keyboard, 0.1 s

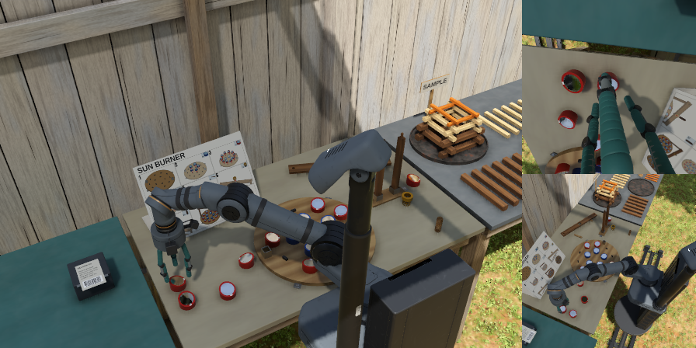R -329 1342 1217, 2 100 -1, -97 2 25, 67. Base. Camera 1409, -3 62 79, 100 4 0

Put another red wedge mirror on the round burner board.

> a1 f2
